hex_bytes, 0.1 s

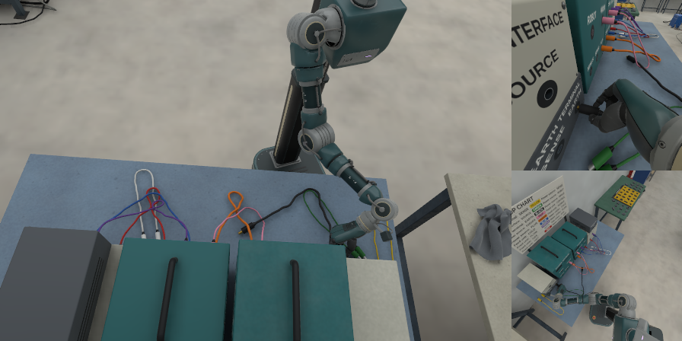R 349 1059 276, -5 83 -56, -99 0 10, 6, tips 14 33 124, 15 62 126, 6 45 62, -10 43 56, -22 42 51. Base. Camera 1108, 7 87 49, 100 -8 0

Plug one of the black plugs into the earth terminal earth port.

80B7F480B800800800FFF800800800800800800800800800800800800800800800800800800
